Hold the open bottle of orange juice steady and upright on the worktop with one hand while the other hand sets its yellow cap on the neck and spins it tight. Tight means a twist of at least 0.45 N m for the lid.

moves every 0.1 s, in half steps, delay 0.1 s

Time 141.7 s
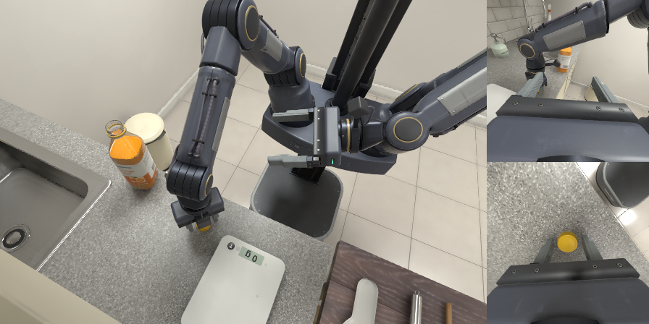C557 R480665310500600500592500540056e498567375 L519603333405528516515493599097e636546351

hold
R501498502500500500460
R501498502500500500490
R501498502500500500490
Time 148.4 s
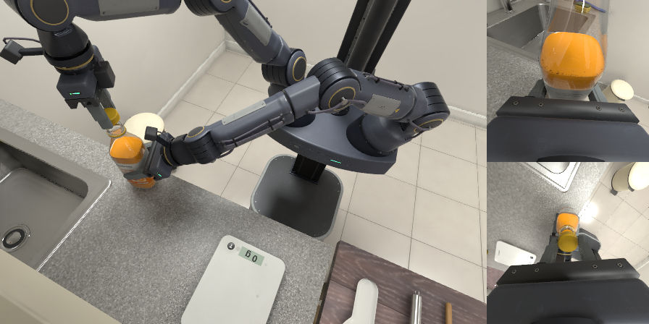C557 R434602344500600500484500599040e487562399 L431646344412547507507500600067e553592362

L504498501500500500490
L504498501500500500490
hold
hold
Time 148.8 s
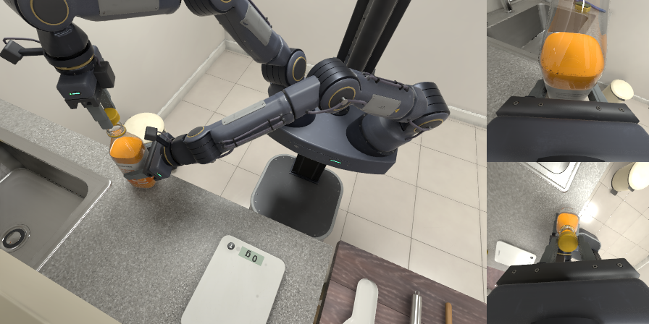C557 R434602344500600500484500599040e487562399 L431646344412547507507500600067e553592362

hold
hold
R504506499
R504516499
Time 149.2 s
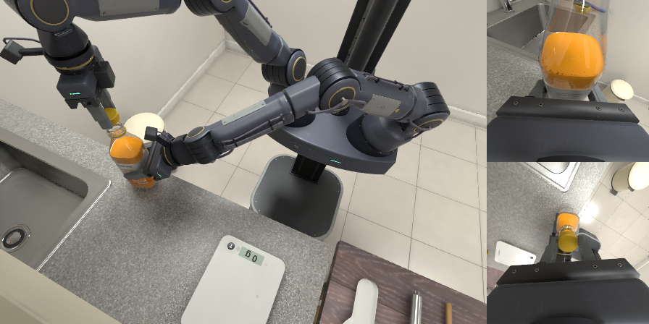C557 R434602344500600500484500599040e487562399 L431646344412547507508500600067e553592362

R502518499
R503514501
R504510501
R504506501
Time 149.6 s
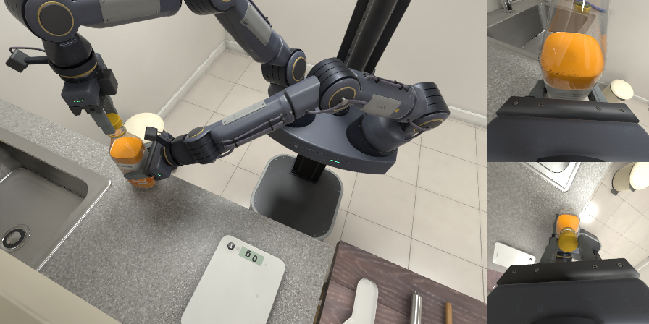C557 R434606343500600500484500599040e487562400 L431646344412547507508500600067e553592362

R503502501
R504502501
hold
R507500502
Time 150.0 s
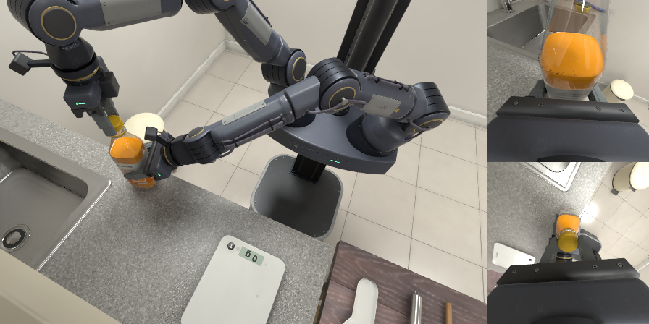C557 R434607343500600500484500599040e487562400 L431646344412547507508500600067e553592362

R505502502
R503504501
hold
hold
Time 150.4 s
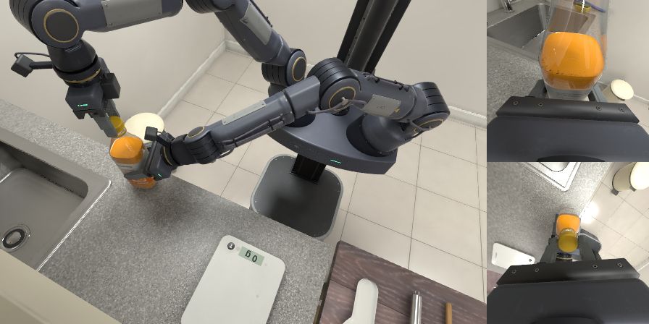C557 R435608343500600500484500599040e487561401 L431646344412547507507500600067e553592362

hold
R503504501
R503508501
R503506501
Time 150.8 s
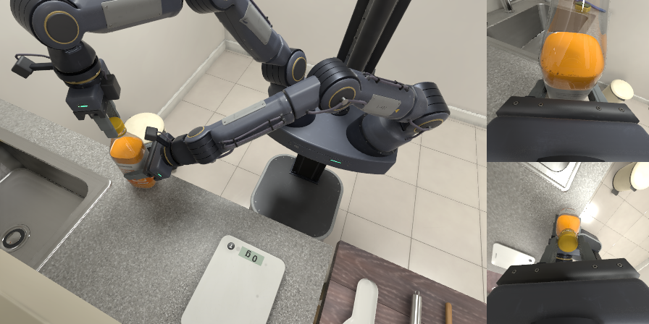C557 R434609343500600500484500599040e487561401 L431646344412547507508500600067e553592362

R503504501500506500500
R503504501500532500500
R503504501500564500500
R503504501500590500500
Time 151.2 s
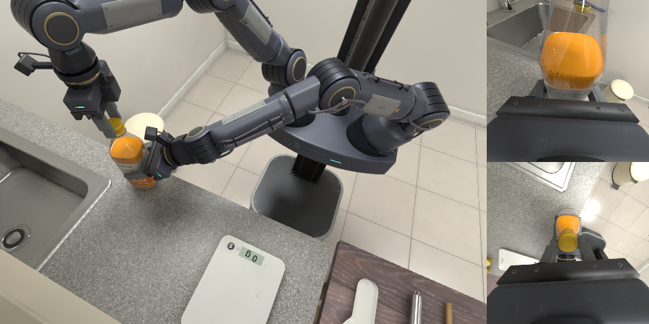C557 R434609343500600500506500600040e487561401 L431646344412547507508500600067e553593362

R503504501500608500500
R503502501500612500500
R503502501500614500500
R503502501500614500500
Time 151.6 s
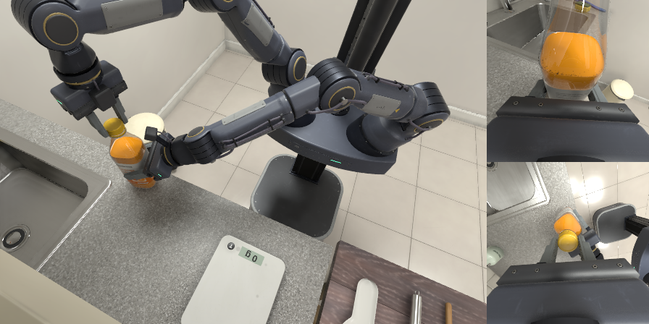C557 R434609343500600500581500558040e489561399 L431646344412547507508500600067e553593362

R503502501500616500500
R503502501500616500500
R503502501500614500500
R503502501500616500500
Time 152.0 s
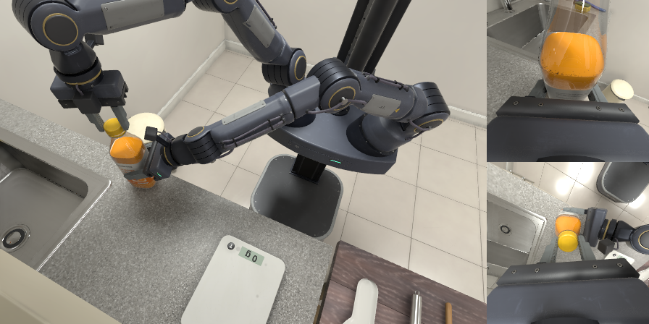C557 R434609343500600500599500489040e491560398 L431646344412547507508500600067e553593362

R503500501500618500500
R503500501500614500500
R503500501500616500500
R503500501500614500500
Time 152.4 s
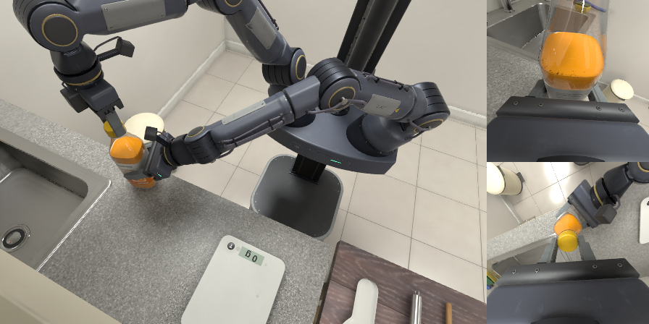C557 R434609343500600500558500418040e493559396 L431646344412548507508500600067e553593362

R503500501501612502500
R503500501500614500500
R503500501500614500500
R503500501500614500500
